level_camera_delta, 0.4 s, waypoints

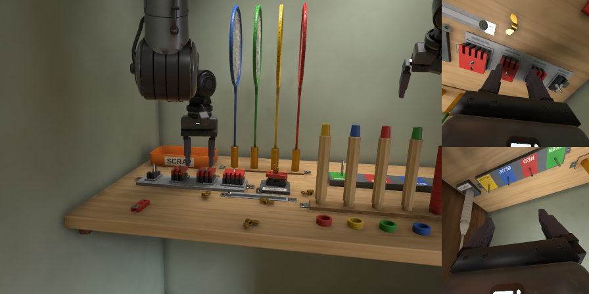R 499 50 833, 18 82 55, -94 -2 34, 94. L -56 244 895, -1 100 1, -100 -1 1, 53. Base. Camera 318, 0 22 97, 100 -1 0

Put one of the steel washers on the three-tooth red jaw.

R500500499500500500500 L441507427499437499480
